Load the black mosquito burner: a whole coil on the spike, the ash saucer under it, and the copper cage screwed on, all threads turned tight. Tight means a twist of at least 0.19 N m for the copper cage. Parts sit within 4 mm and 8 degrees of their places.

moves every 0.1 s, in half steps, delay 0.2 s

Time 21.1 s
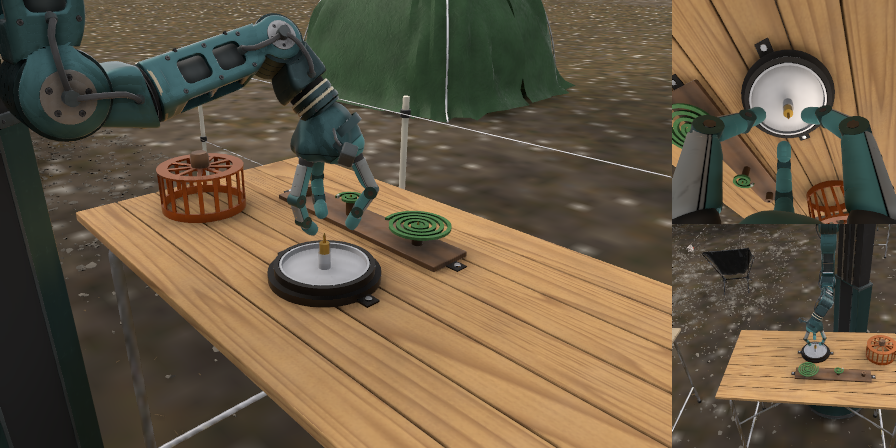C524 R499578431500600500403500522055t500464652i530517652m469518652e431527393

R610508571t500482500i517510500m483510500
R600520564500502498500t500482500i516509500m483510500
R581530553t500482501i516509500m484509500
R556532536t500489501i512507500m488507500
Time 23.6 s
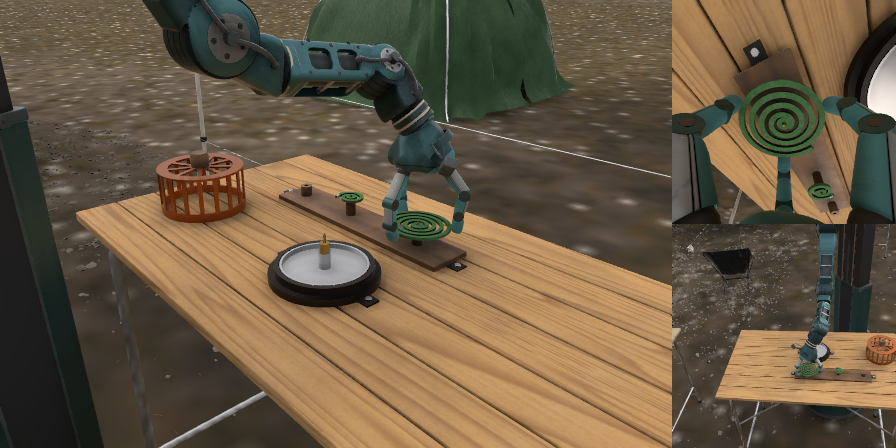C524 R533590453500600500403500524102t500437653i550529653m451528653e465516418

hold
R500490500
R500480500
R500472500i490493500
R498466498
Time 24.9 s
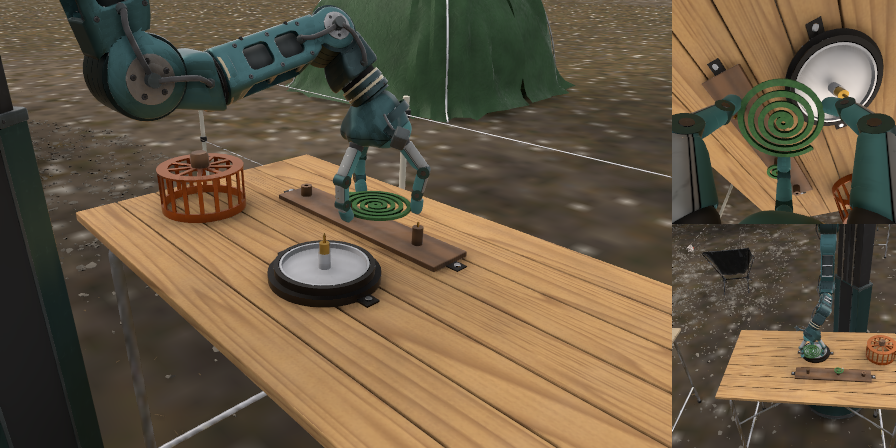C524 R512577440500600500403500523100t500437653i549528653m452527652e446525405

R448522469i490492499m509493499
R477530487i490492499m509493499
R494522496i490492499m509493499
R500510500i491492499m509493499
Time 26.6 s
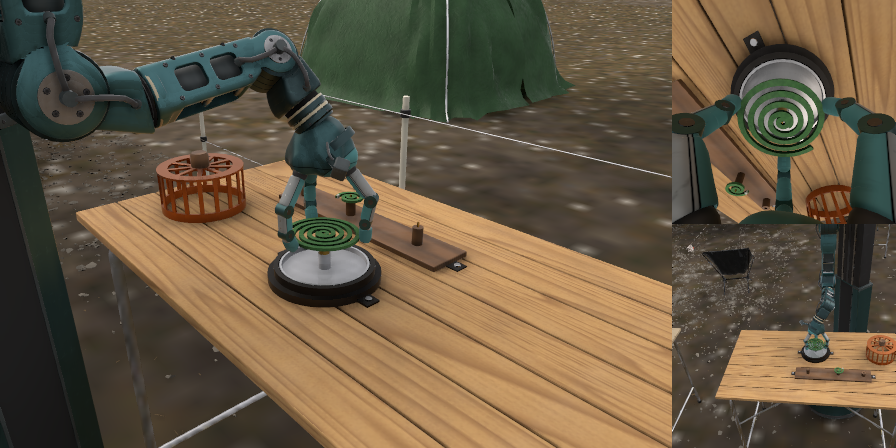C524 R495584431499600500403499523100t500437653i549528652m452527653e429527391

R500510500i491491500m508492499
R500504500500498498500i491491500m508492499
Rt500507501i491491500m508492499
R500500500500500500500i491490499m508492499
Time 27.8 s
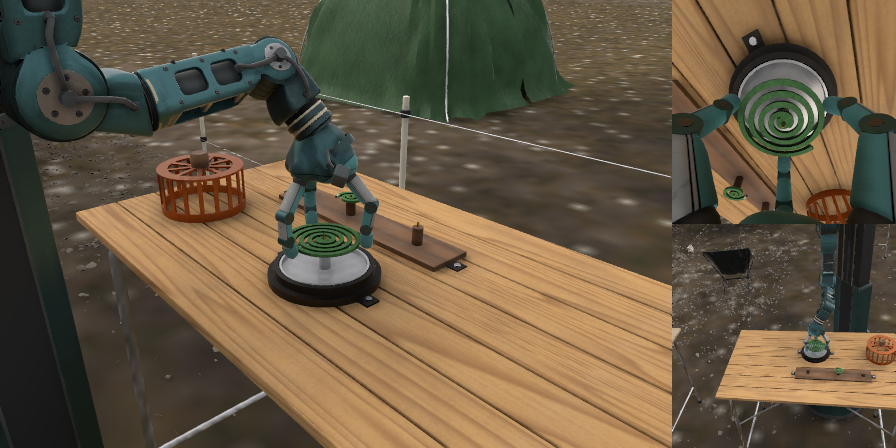C524 R495586431500600500403500523104t500435652i551529652m451528653e429527391

R500468500t500498500
R500470500t500501500
R500484500t500502500
hold
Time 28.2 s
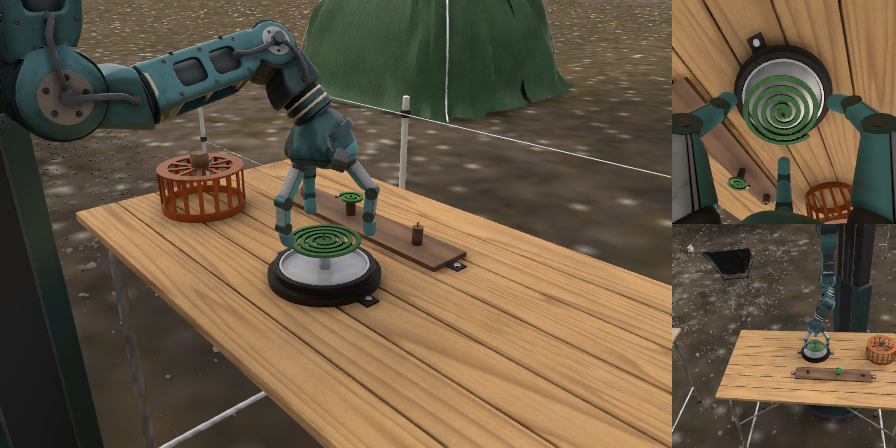C524 R495579431500600500403500523116t500432653i556533653m443533653e429527391

hold
hold
hold
hold
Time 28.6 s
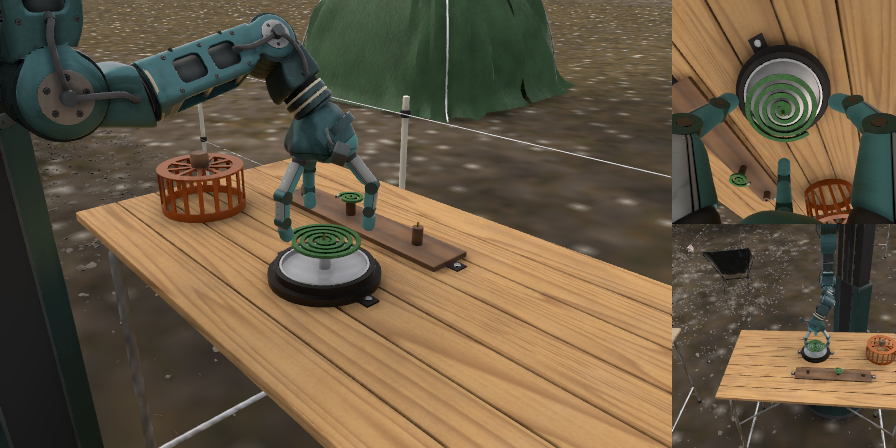C524 R495579431500600500403500523116t500433653i557533653m443533653e429527391

hold
hold
R489490513500498500500t500506500i496498500m503498500
R474480530500494500500t500511500i491495500m508495500
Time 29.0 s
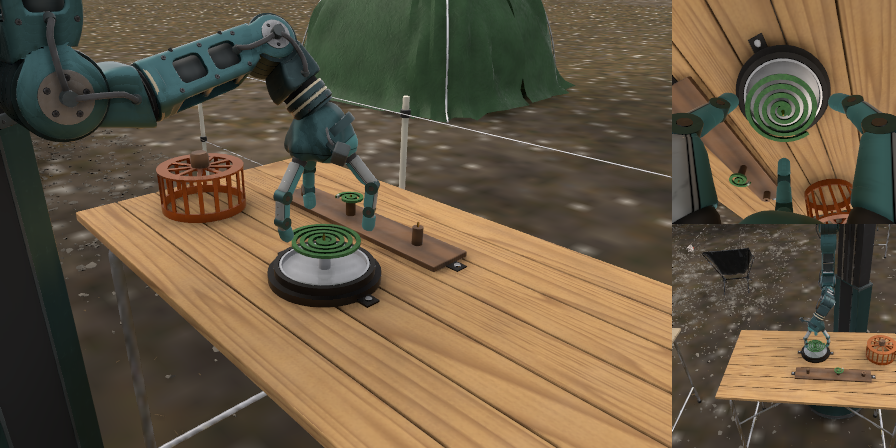C524 R495579431500600500403500523116t500433653i557533653m443533653e429527391

R453478553500488500500t500512500i490494500m510494500
R435480574500482500500t500508500i490494500m510494500
R422478591500478500500t500505500i490494500m510494500
R414476601502478500500t500503500i490494500m510494500
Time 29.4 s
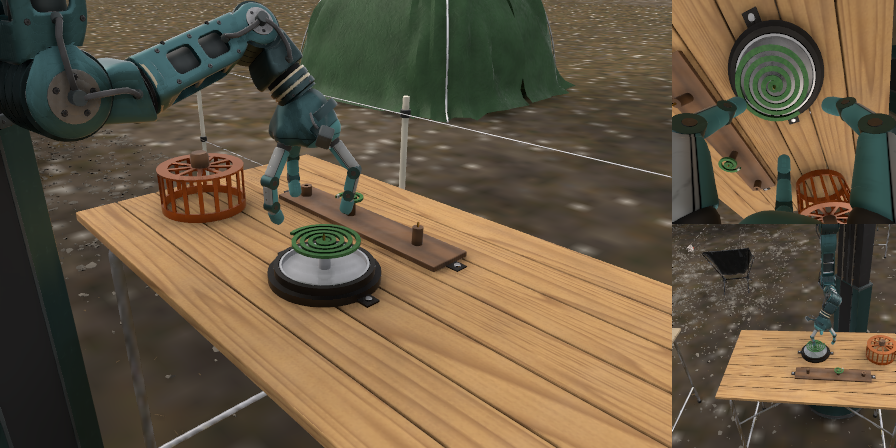C524 R488575439500600500401500516096t500444653i549528652m451528653e430527391

R409476605502478502500t500505500i490494500m510494500
R409476605500476502500t500507500i495497500m509495500
R409478607500476502500t500511500i496497500m504497500
R409480607500476502500t500512500i496498500m504498500
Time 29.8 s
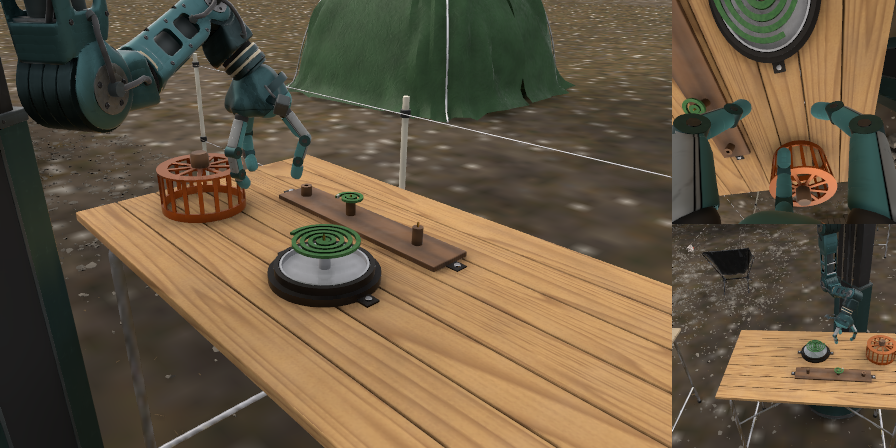C524 R469570461501600500400501499075t500449653i537522653m462522653e433526397

R409482605502476502500t500506499i489494498m510494498
R414484601502478502500t500501500i498499500m502499500
R426496588500482502500t500504499i496498499m504498499
R440510570500484502500t500502501i503502501m497502501
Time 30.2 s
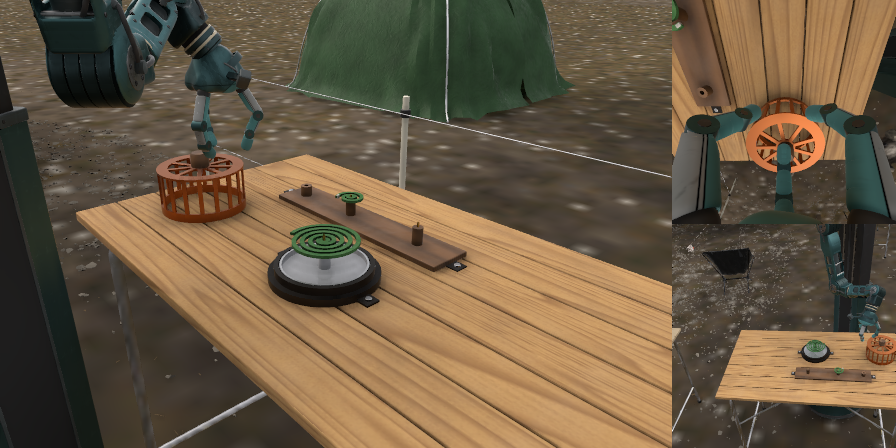C524 R449566484501600500402501481056t500461652i530518652m470517652e432524414

R459520548502488502500t500502500
R476522527
R491516509502498502500
R498508502
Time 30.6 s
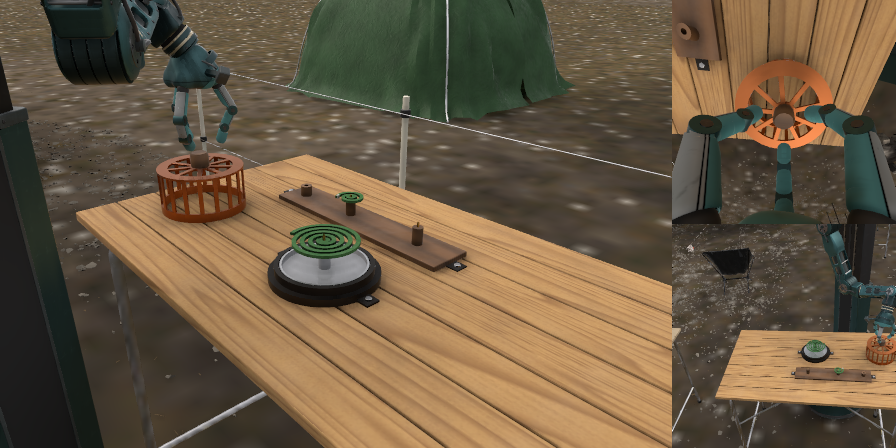C524 R438568497500600500404500471057t500462653i532518653m468518653e428520427

hold
hold
hold
R502508500t500505500i495497500m505497500
R502518500t500511500i490494500m510494500
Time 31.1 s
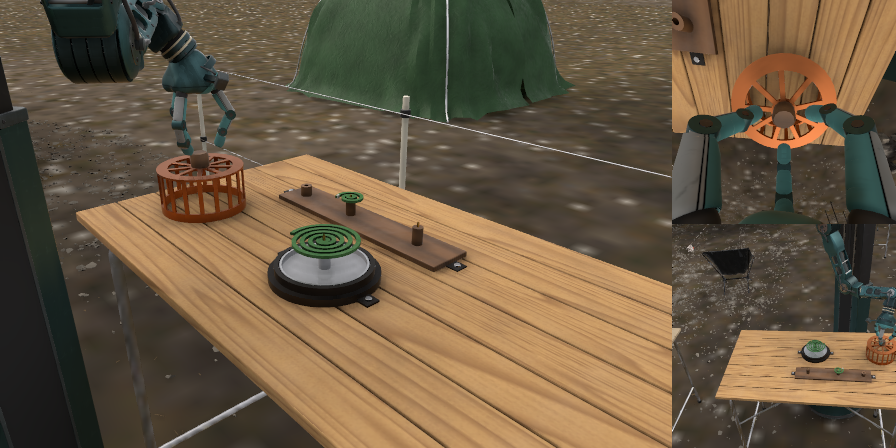C524 R437570498499600500404500471058t500462652i532519653m468519653e428519428

R500524498t500512500i489494500m511494500
R500526498t500512500i489494500m511494500
R500522500t500503500i498499499m502499499
R500514500500500498500t500508497i489494495m511494495
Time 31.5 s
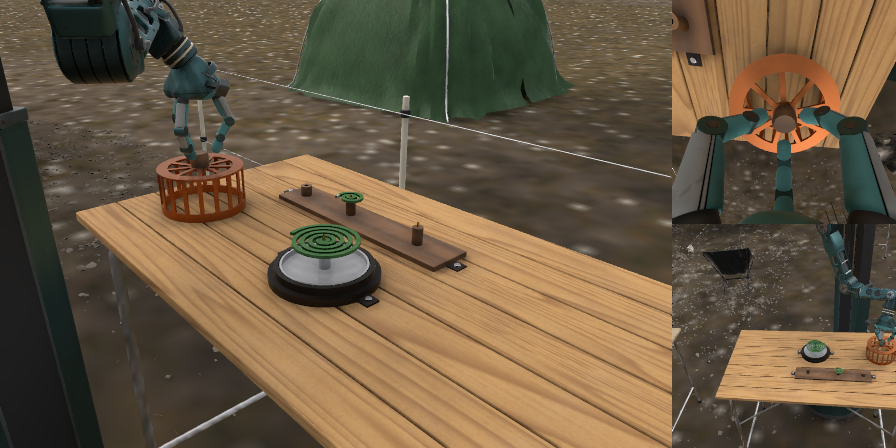C524 R437573498499600500404500471040t500472652i525514653m475514653e428520427

Rt500515493i480488489m521488489
Rt500523488i471484482m529483481
hold
Ri472484482m529483481
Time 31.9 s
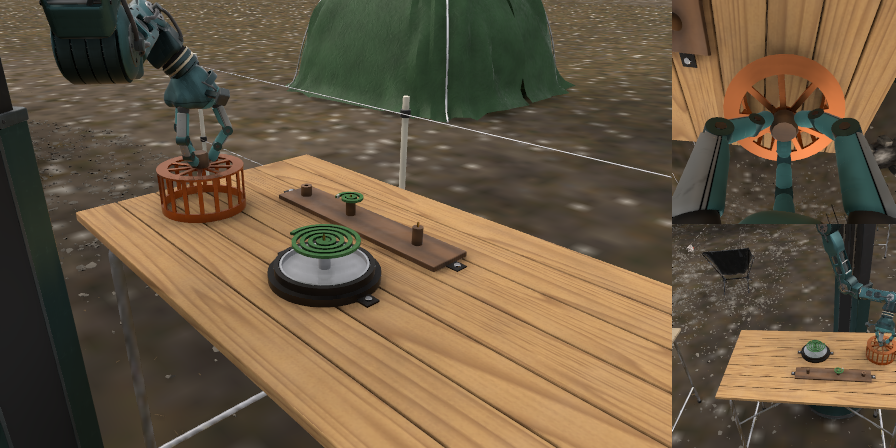C524 R437577498500600500404500471029t500477652i520511651m480511652e428520427

Rt500522488
Rt500523488i471483481
Rm530483480
Rt500524487i470483480m531482479
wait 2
R506484492
R515468483
R532454464
R548446443500502500500
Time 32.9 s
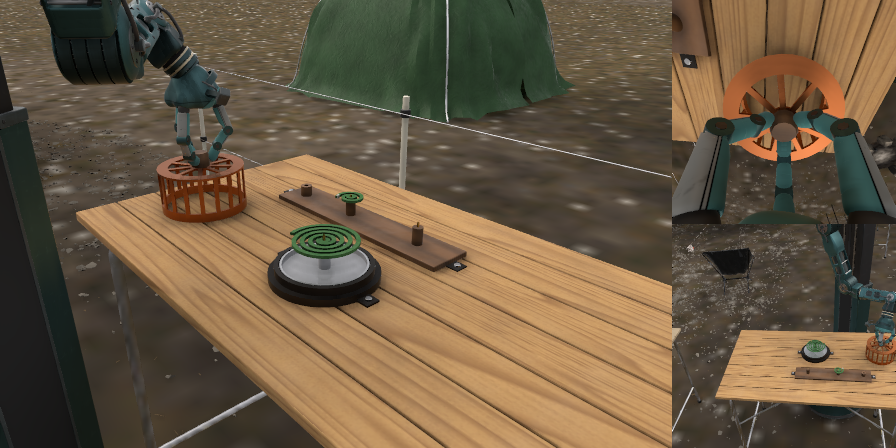C524 R438576497500600500404500471027t500478651i519511651m481511651e428520426

R565444424
R576450410498502500500
R582464403498504500500
R586474401
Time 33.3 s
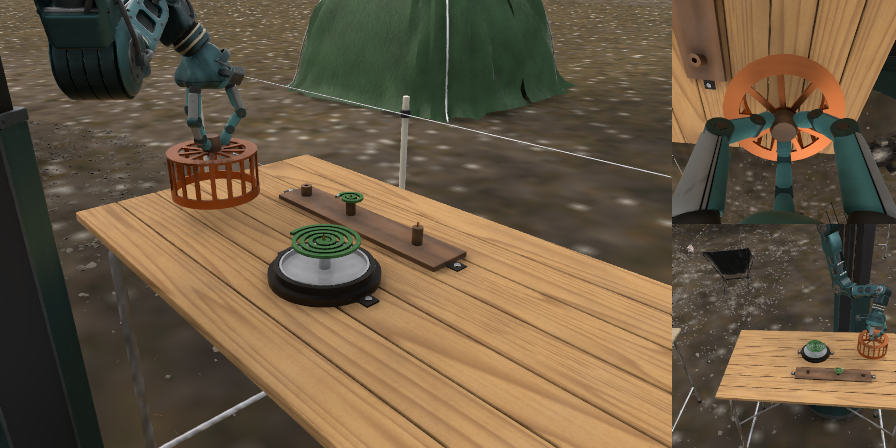C524 R450563483500600501404500472027t500478651i519511651m481511651e433524413

R586478399500502500500
R586478401500502500500
R586480401498504498500
R586484399498504498500
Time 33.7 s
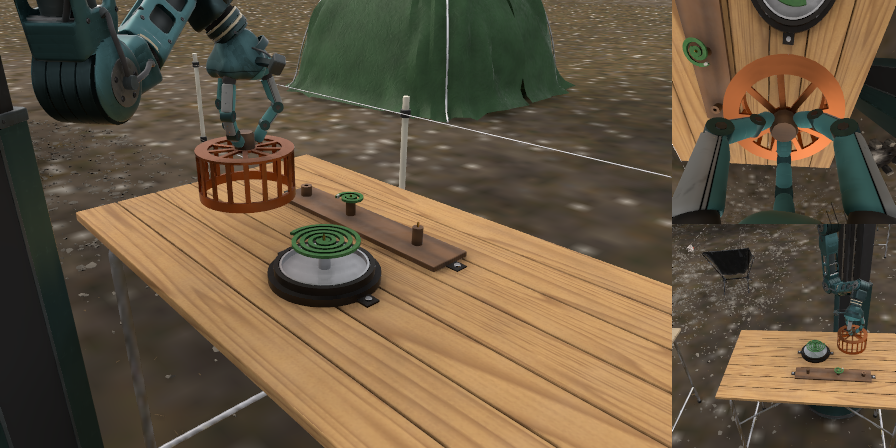C524 R466558464499600501403499474027t500478651i519511651m481511651e434526401

R584492401
R580498407500502498500
R569506422
R554516439498502498500
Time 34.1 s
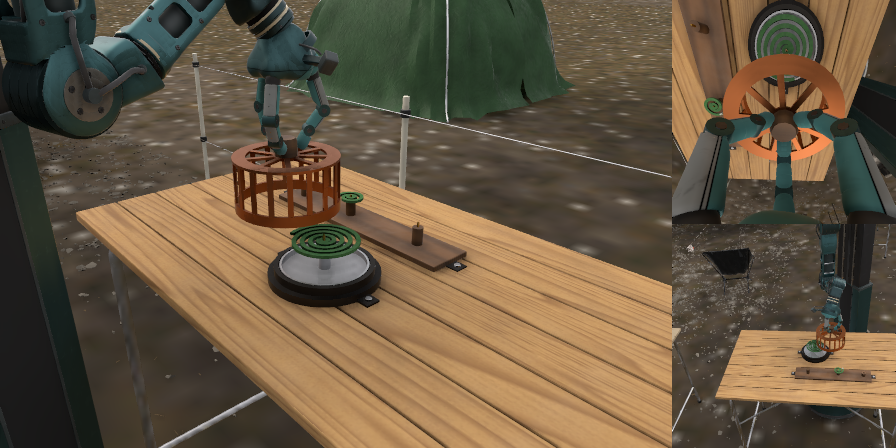C524 R485555443499600500403499476027t500478651i519511651m481511651e431527392

R532536466
R511552489
R500552500
R498540502
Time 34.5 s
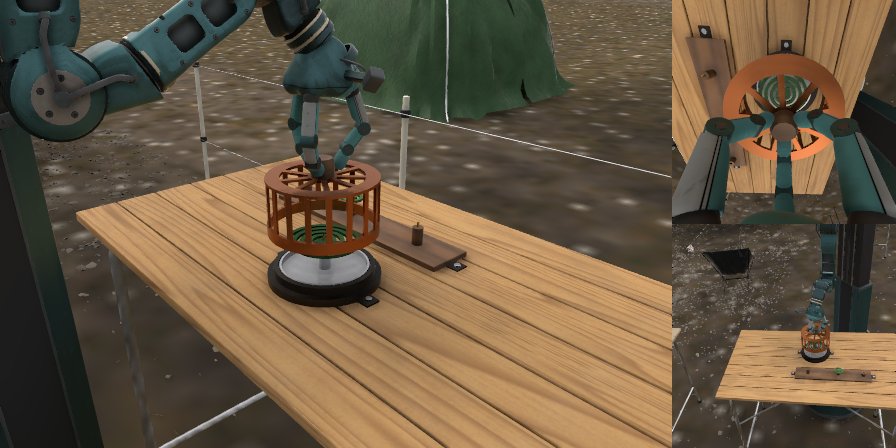C524 R497559429500600500403500477027t500478651i519511651m481511651e429526391

R500522502
R502508500
hold
hold
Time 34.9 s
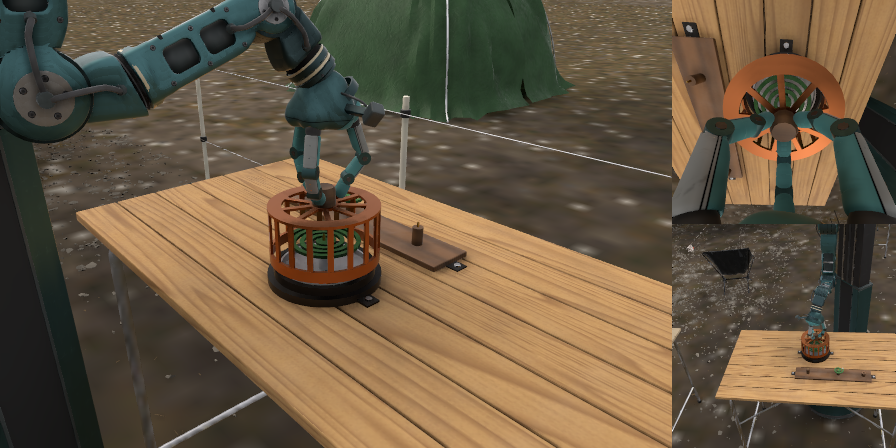C524 R497568429500600500403500477027t500478651i519511651m481511651e426526390

hold
hold
R498498500
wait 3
R498502500
R496506498
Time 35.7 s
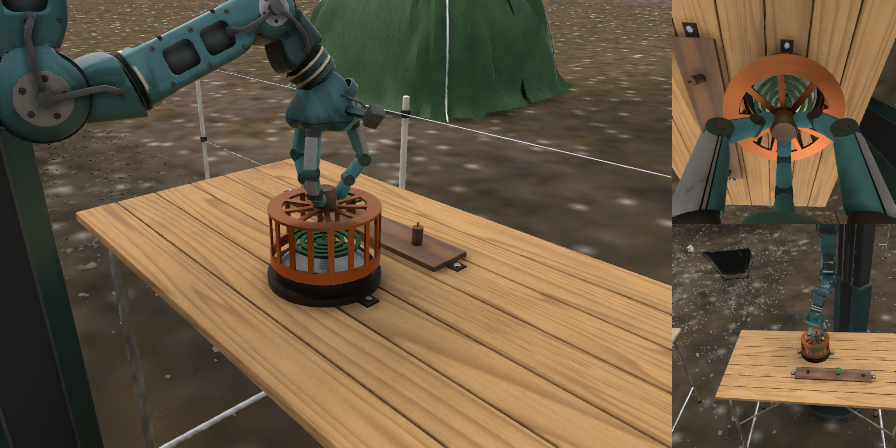C524 R497568429500600500403500477027t500478651i519511651m481511651e426526390

R498510498
R498514500
R500512500
R500510500500504500500
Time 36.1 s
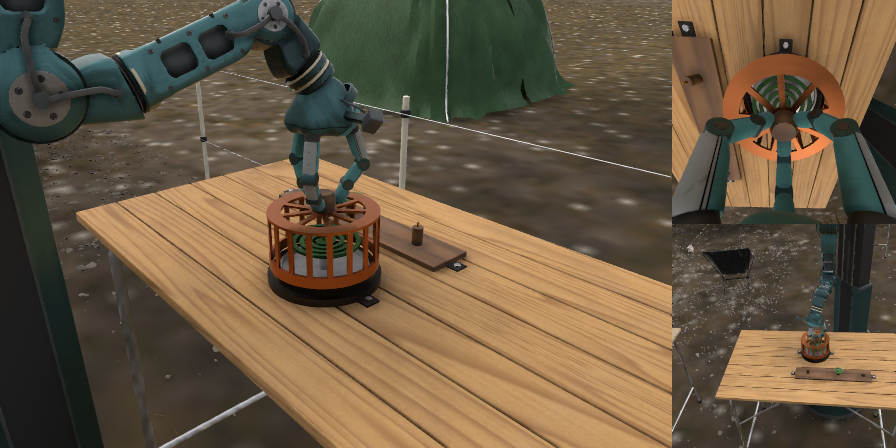C524 R496570429500600500403500477027t500478651i519511651m481511651e425526389

R500504500502514500500
R500500500500528500500
R498500500500548500500
R498500500500564500500
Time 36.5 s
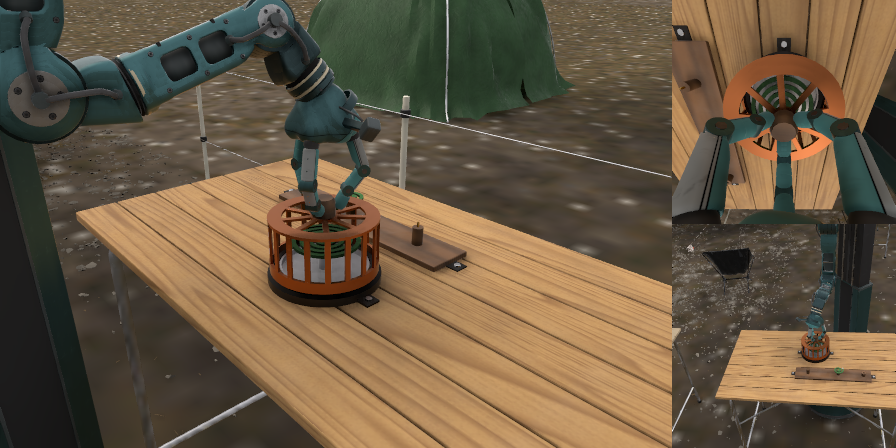C524 R496572429500600500401500484027t500478651i519511651m481511651e425526389

R498500500500572502500t500525486m531481479
R498500500500570502500m531481479
R498500502500556500500m531481479
R498500502498538500500m531481479
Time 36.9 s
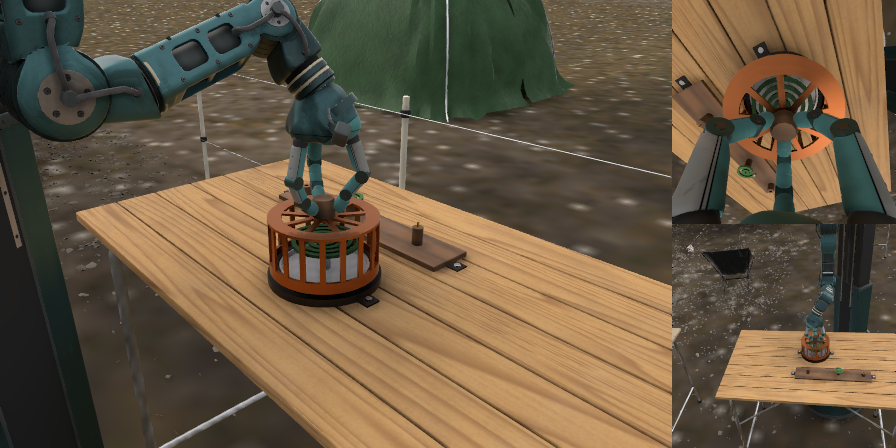C524 R496572429500600501405500532027t500478651i519511651m481511651e429527391

R500500500500518500500m530481479
Rm530481479
R500500500500500500500m531481479
Rm531481479
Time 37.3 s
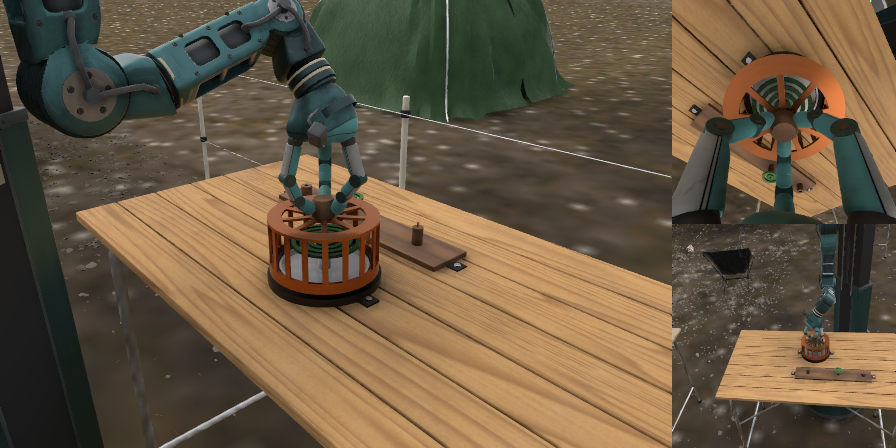C524 R496572429500600501415500553027t500478651i519511651m481511651e433527395

Rt500519490i477487486m524485485
R498500502500498500500t500507497i492495496m509494496
R498496500500496500500t500499500i500500501m500500501
R500486500t500499500i501500500m499501500
R500476500t500499500i501501500m499501500
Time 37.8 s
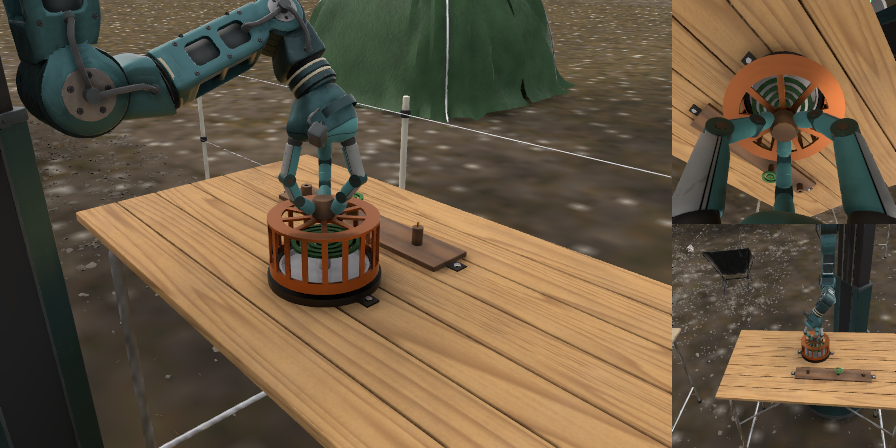C524 R496572429500600500415500552029t500477651i519511651m480511652e433527395

R500470500500496500500
R498474500500494500500t500499500i501501500m499501500
R500484500t500498500i502501500m498501500
Ri503502500m498501500
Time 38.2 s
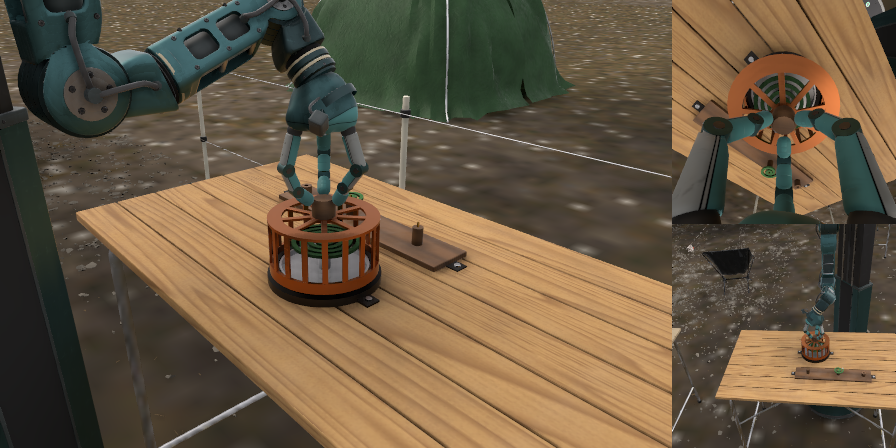C524 R496568429500600500414500551031t500476651i520512652m479512652e433527395

Rt500498501i503501501
Rt500498501m498501500
R502500500498498500500t500501501i499499501m502499501
R520500499492494500500t500507500i493496500m507496500
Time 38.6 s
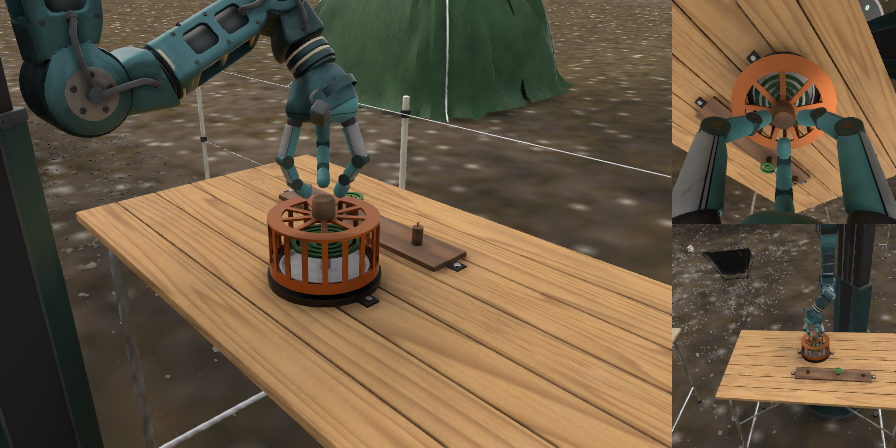C524 R496566429500600500413500549036t500474652i523513652m477513652e434527395

R540502498486492501500t500512500i490494500m510494500
R556504497482492501500t500507497i491495496m508495496
R562506494480492499500t500501500i498499500m501499500
R555510483480494497500t500501500i499499500m501500500
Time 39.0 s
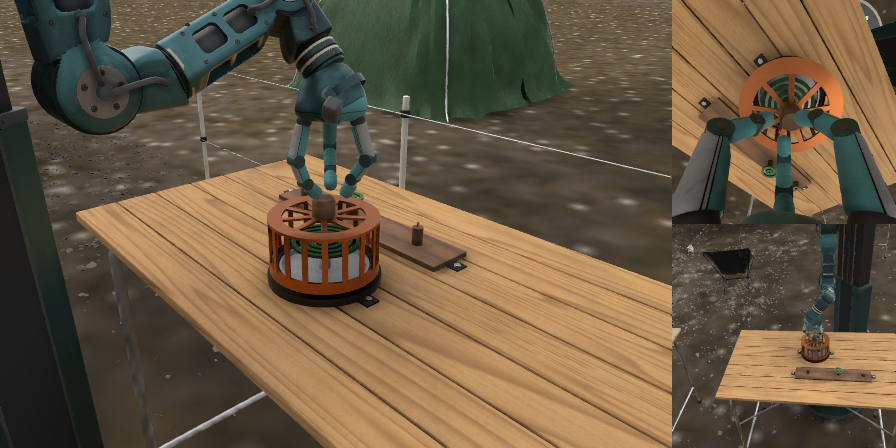C524 R502566429500600493411503545022t500481652i517510653m483510652e440526400

R544518477484496497500t500510497i488493495m512493495
R526526474490500497500t500500501i500500501m500500501
R508528474t500501500i498499500m501499500
R497524476t500508497i490494495m509495495
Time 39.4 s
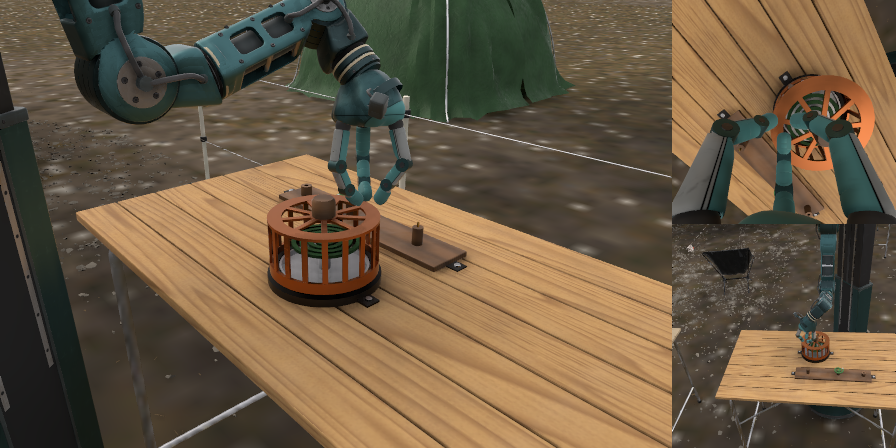C524 R513569425501598480409510541007t500487650i510506650m490506650e445525403

R495516480t500500501i502501501m498501501
R495508486t500503499i496498498m504498498
R493504486t500495503i507504504m494503504
R489502477
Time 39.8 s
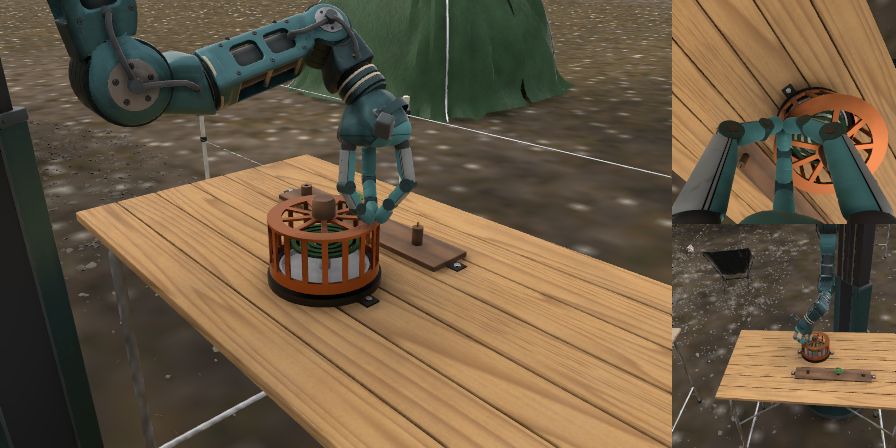C524 R513574420502598479410510541001t500490650i507504649m493504649e443525401

R478502467i505503502m495503503
R457504455m495503503
R435504452t500499500m494503503
R418504467m494504503
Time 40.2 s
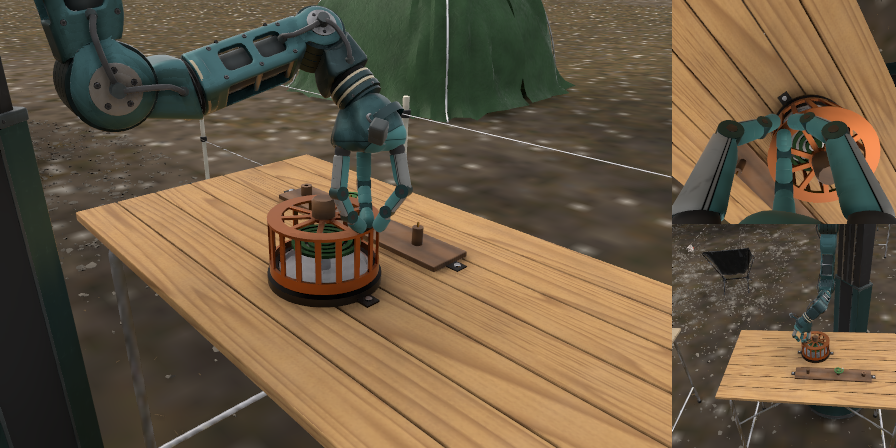C524 R511574416502598479410511541010t500486653i513507653m490506650e439526398

R411506488m493504504
R413506515
R420506535m493504504
R434506556
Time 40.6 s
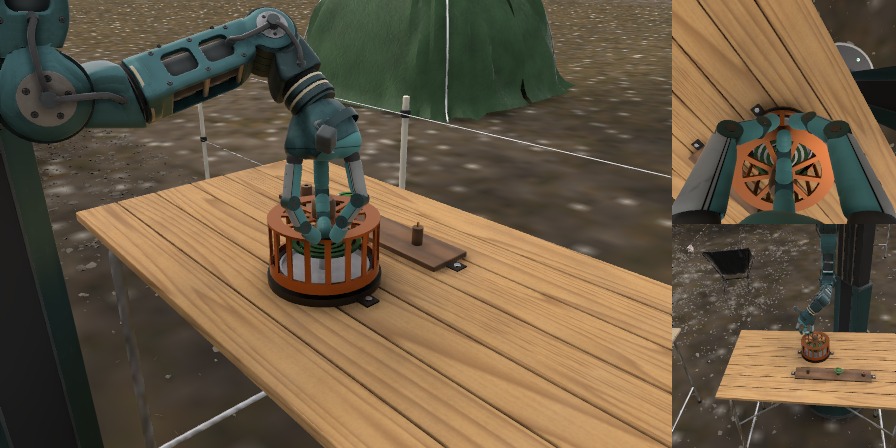C524 R495574409503598480410511541013t500485653i513508652m489506651e425526388

R450506571m492505504
R473506582
R495506588m491505504
R521506587m490506505
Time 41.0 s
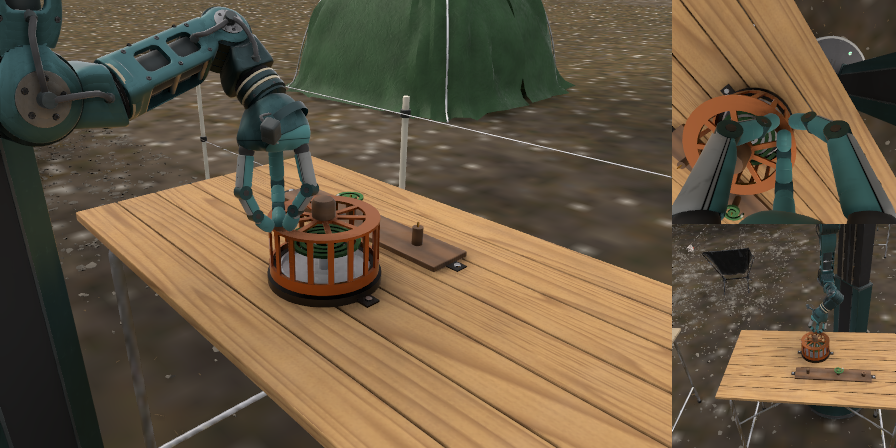C524 R480574422503598479410511541012t500485653i514508652m489506651e428526387

R543506579
R562506564m489506505
R577506545
R585508521m489507505
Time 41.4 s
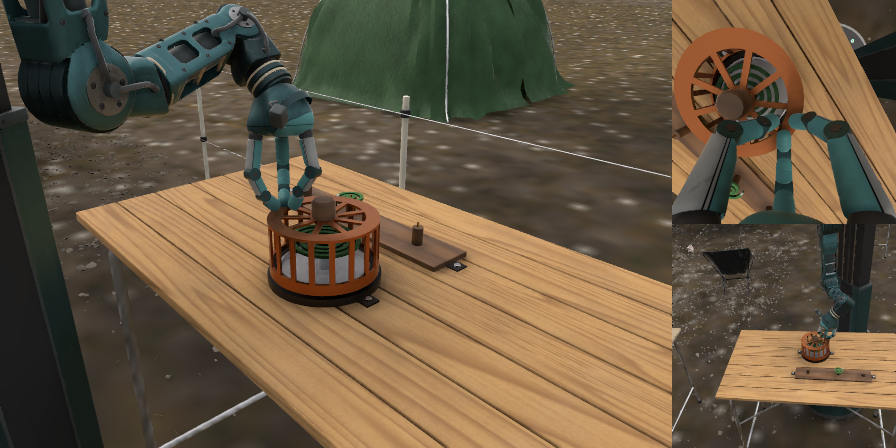C524 R483574438502598479410511541013t500485653i514508652m489506651e435526399

R586508497
R582508473m488507506
R575508455
R558508435m487507506
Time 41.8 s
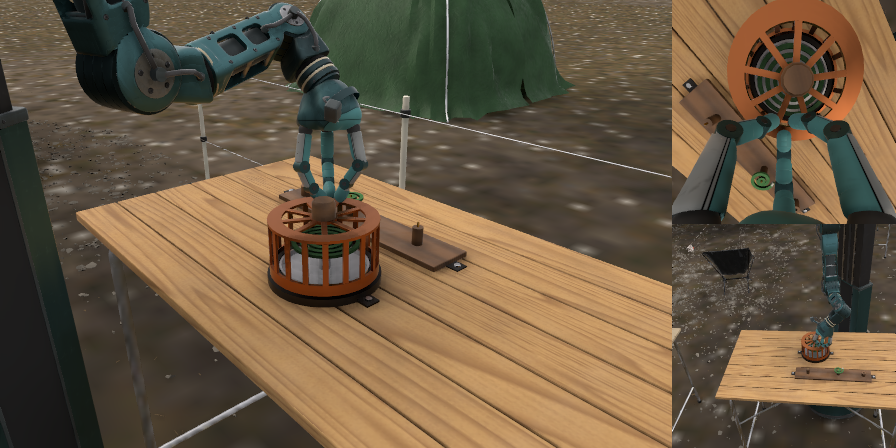C524 R501574443502598479410510542013t500485653i514508652m488507651e444524410

R541508422
R517508415m487508506
R495510414
R471510418m488507505
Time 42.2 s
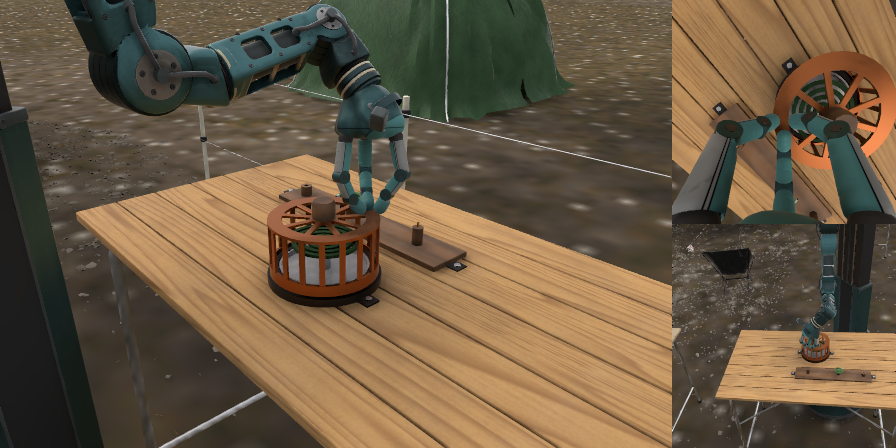C524 R513574430502598480410510542014t500485653i514508652m488507652e447524406

R451512425
R431512444
R416512461
R411512486m490506504
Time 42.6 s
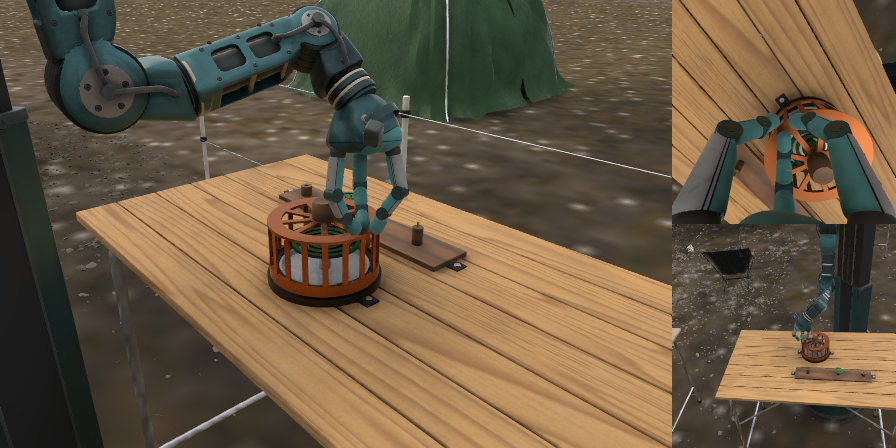C524 R509574414502598480410511542015t500485653i514508652m485508653e436526396

R411512509
R420512533m491505504
R429512552498500504500
R448512567
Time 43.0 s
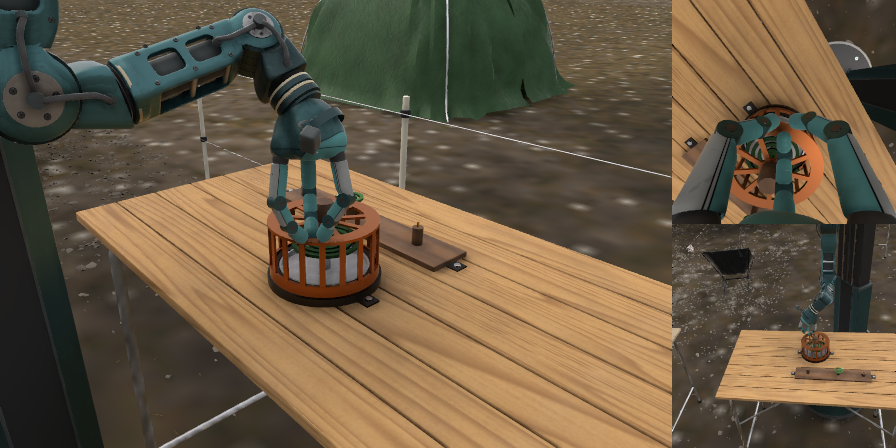C524 R491574410503598480410511542016t500485653i514508652m485509653e424526386

R465512576m492505503
R484510567
R497508552m489506505
R502506530
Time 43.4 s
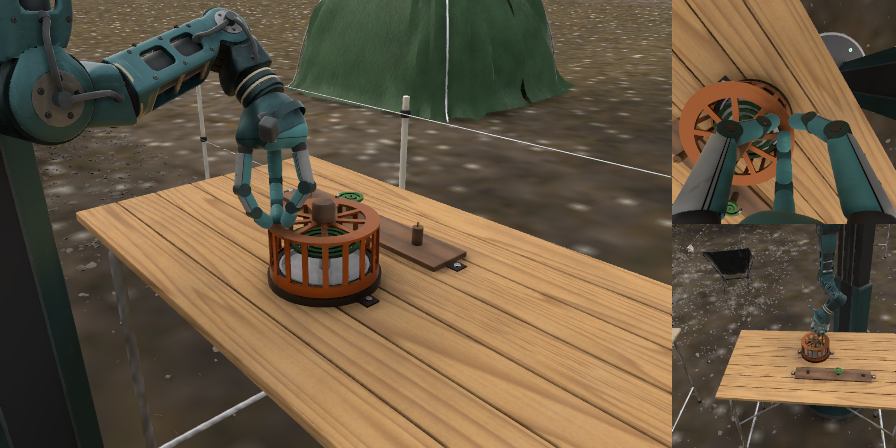C524 R480575424503598479410511542013t500485653i514508652m488507652e428526387

R503504514m487508506
Rm486508506
Rm485509506
R500502504t500497500i502501500m482510506
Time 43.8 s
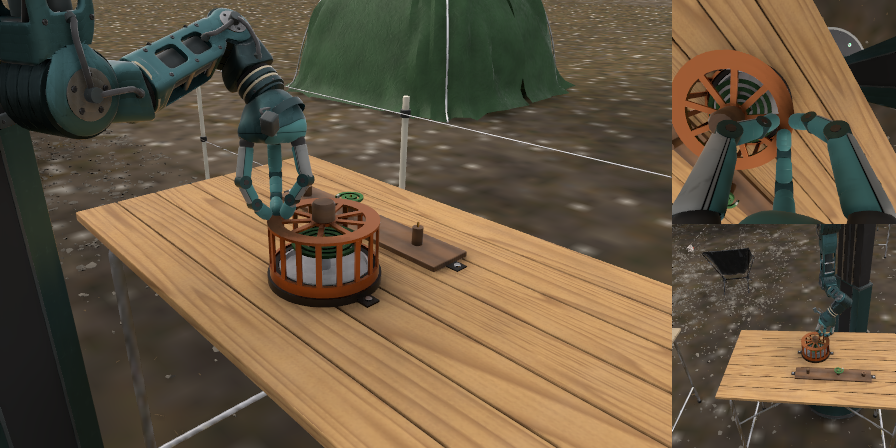C524 R480575430502598479410511541012t500485653i514508652m490506651e431527392

R500490504t500492500i507504500m476514505
R502476504502496500500t500487500i512507500m470518503
R514466503510484501500t500489500m473515500
R528466500518468503500m495503498
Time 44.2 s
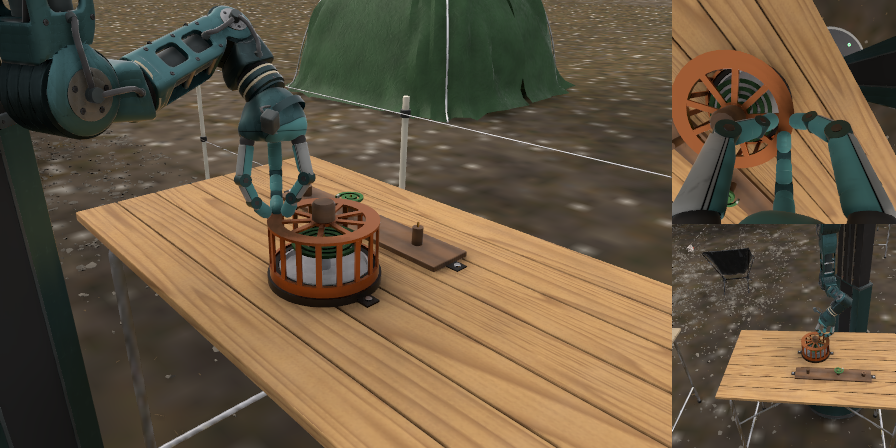C524 R480574430502598479410510541021t500482653i515509652m482510654e431527392

R546476495520450507500m509495498
R557490493520434507500m514492498
R557500491518426507500
R551506493512430505500m506497499
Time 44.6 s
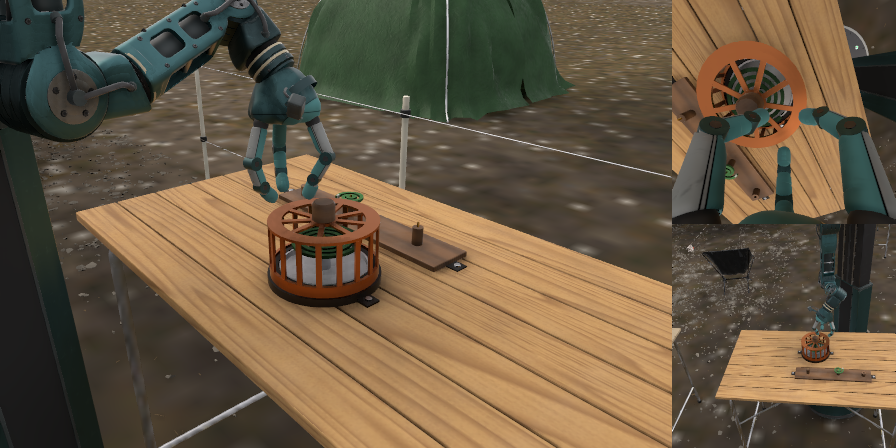C524 R486567431502599490402504520050t500471653i525515652m464521654e428526389

R534516496506458500500
R516524497502486500500
R502528498
R498524498
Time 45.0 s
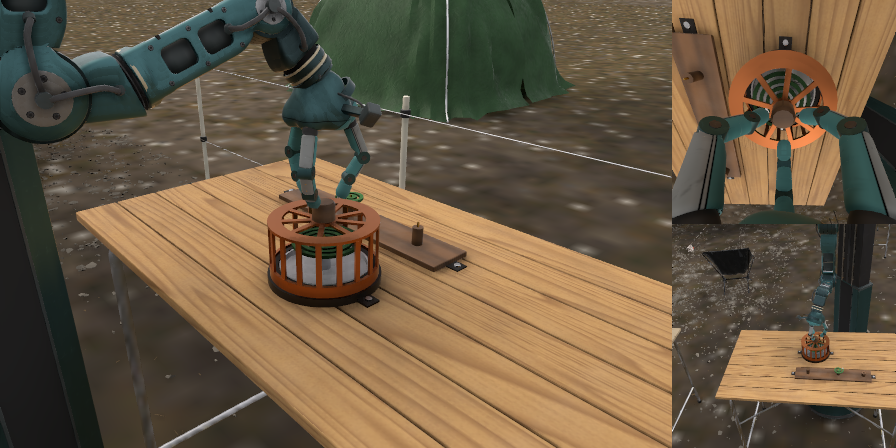C524 R496569430500600500403500475043t500471653i526515652m474515652e426526389

R498516498
hold
hold
hold
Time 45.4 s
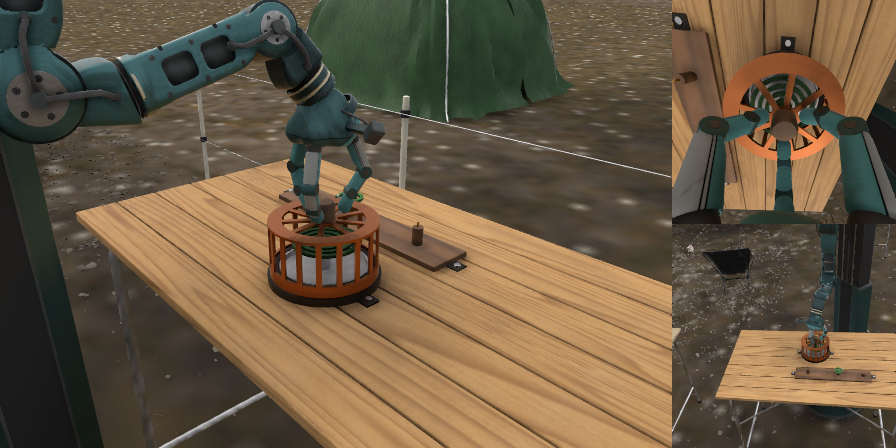C524 R496574429499600500403499474042t500471653i526515652m475515652e425526389

hold
Rt500503500i498499500m502499500
R500500500500504500500t500509500i493496500m507496500
Rt500504500i497499500m502499500
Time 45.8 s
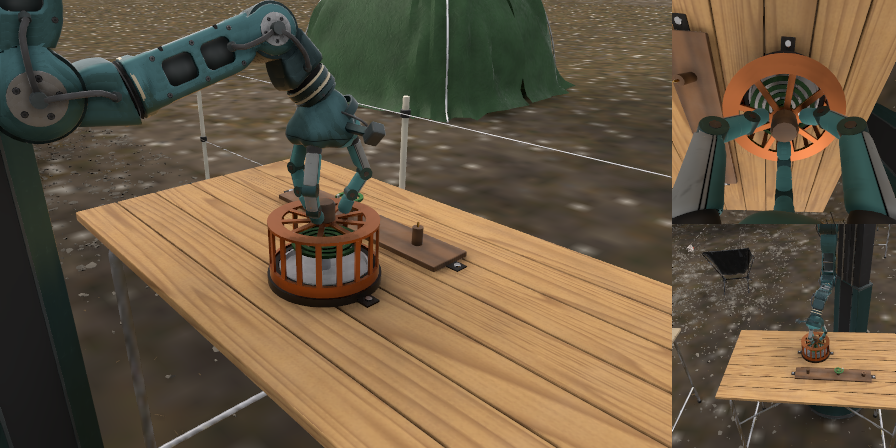C524 R496574429500600500403499474042t500471653i526515652m475515652e425526389

R500500500500504500500t500508497i490494496m510494496
R500500500500506500500t500516492i480488489m520488489
R500500500500508500500t500517492i479488489m521488489
R500498500500518500500i479488489m520488489
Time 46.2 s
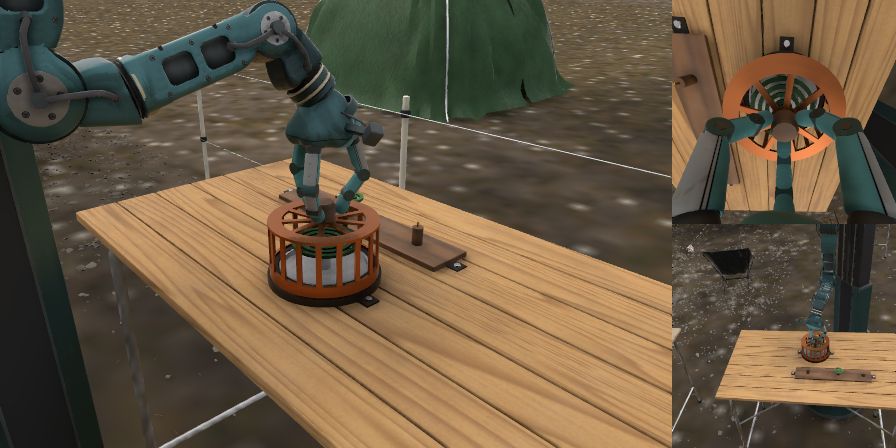C524 R496574429500600500403500477030t500477652i521512652m480511651e425526389

R500498500500530500500t500518491i476486486m523487486
R500498500500538498500t500521489i474485484m526485484
R500498500500540500500t500524487i471483480m528484481
R500498500500532500500t500525487i469482480m529483480
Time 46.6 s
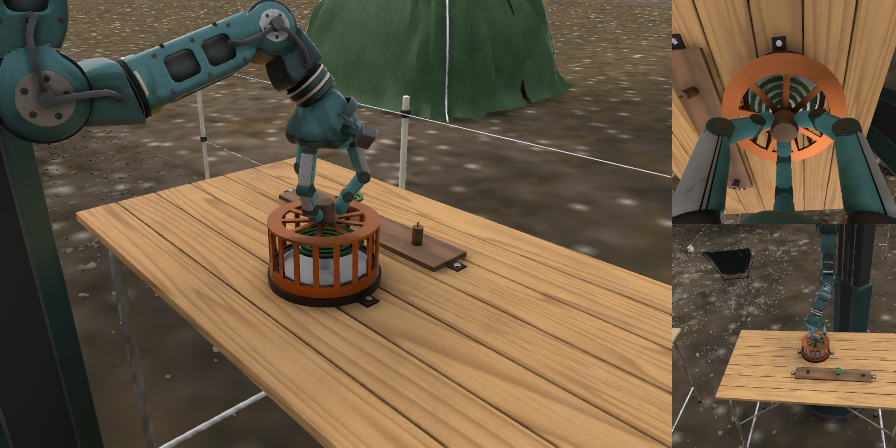C524 R496574429500600500400500493028t500478651i520512651m482511651e426526389

R500498500500522500500
R500500500500494500500 B500500500
hold
hold
